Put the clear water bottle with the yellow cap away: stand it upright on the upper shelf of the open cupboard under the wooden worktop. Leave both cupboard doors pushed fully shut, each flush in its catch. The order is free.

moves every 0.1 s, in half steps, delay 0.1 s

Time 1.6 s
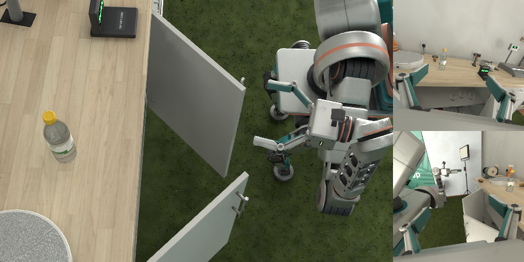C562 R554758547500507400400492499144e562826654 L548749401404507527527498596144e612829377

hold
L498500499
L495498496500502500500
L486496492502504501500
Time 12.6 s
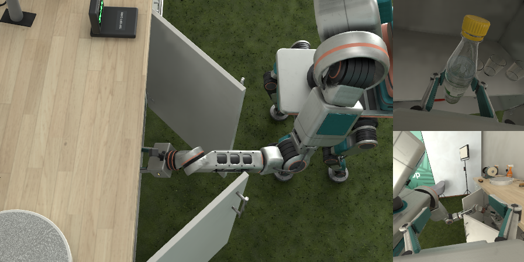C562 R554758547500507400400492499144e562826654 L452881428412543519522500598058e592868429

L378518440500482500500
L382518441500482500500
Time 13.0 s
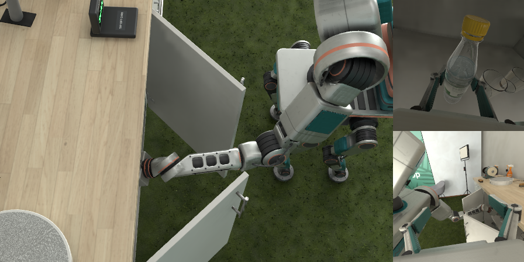C562 R554758547500507400400492499144e562826654 L430886418410543511512500599058e569856432

L450518472
L474520484
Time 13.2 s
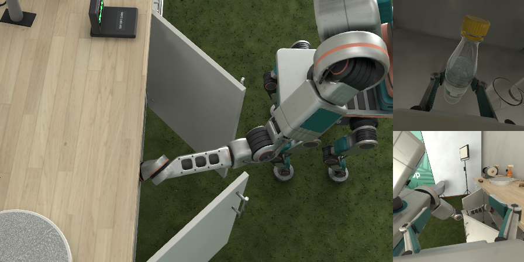C562 R554758547500507400400492499144e562826654 L424888415410543508509500600058e564852432

L488520492
L495520494500498500500
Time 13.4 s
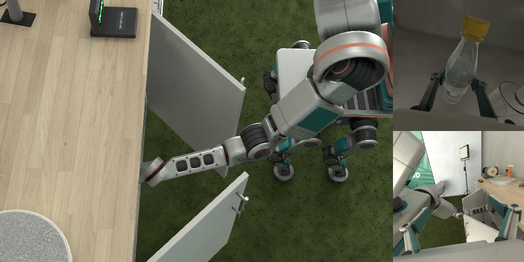C562 R554758547500507400400492499144e562826654 L423889415410543507508500600058e562850432

hold
L501508498
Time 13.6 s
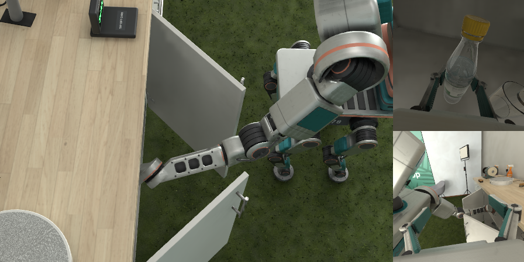C562 R554758547500507400400492499144e562826654 L422891414410543507508500600058e561849432

hold
hold
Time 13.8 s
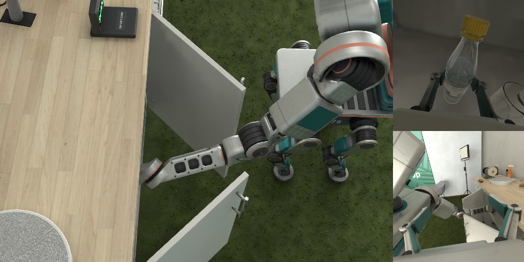C562 R554758547500507400400492499144e562826654 L422891414410543507507500600058e561849432

hold
hold
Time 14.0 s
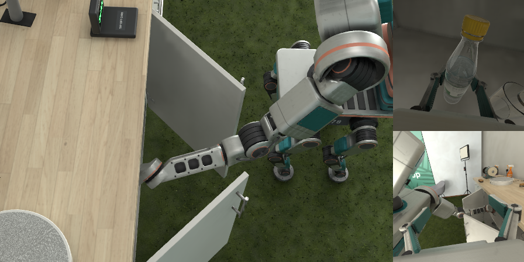C562 R554758547500507400400492499144e562826654 L422891414410543507507500600058e561849432

L500510500500500500540
L500510500500500500540
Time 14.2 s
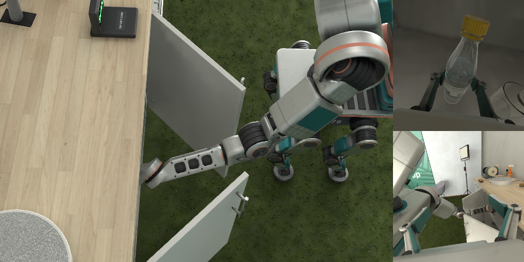C562 R554758547500507400400492499144e562827654 L422891414410543507507500600058e561849432

L500510500501500498540
L500506500501500498540
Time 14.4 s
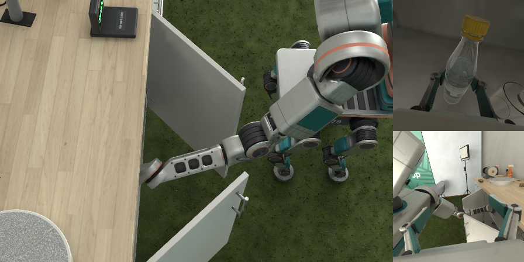C562 R554758547500507400400492499144e562827654 L422892414410543507507500600061e561849432

L498492499500500500524
hold
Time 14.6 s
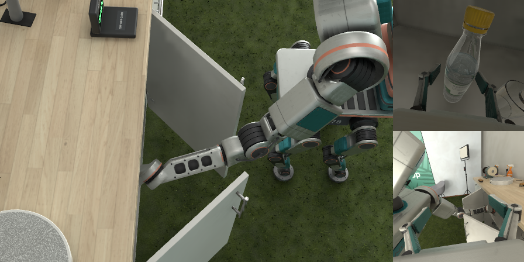C562 R554758547500507400400492499144e562826654 L422893414410543507507500600101e561849433

hold
hold
